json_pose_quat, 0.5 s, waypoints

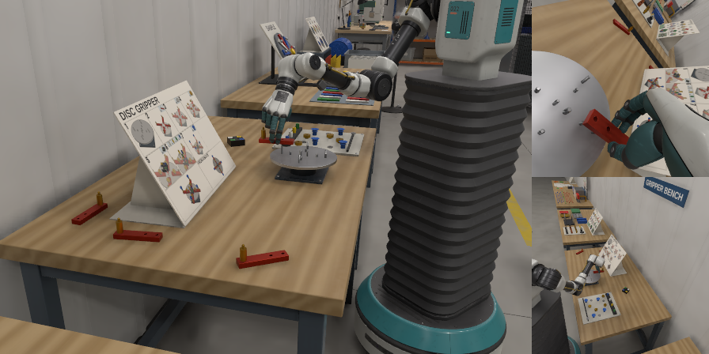R 621 -190 927, 14 -12 -98, 76 65 3, 18, tips 14 28 124, 24 62 126, 6 62 126, -10 43 55, -22 42 51. Base. Camera 1426 896 1327, -54 -76 -36, -82 57 1
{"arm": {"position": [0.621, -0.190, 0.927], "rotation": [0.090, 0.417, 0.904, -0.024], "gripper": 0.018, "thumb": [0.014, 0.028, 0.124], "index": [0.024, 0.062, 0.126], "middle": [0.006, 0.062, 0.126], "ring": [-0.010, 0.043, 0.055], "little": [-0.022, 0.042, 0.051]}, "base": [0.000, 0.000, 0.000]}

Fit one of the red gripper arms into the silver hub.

{"arm": {"position": [0.623, -0.189, 0.925], "rotation": [0.101, 0.417, 0.903, -0.024], "gripper": 0.003, "thumb": [0.018, 0.052, 0.116], "index": [0.022, 0.050, 0.122], "middle": [0.006, 0.051, 0.121], "ring": [-0.011, 0.044, 0.055], "little": [-0.021, 0.042, 0.051]}}
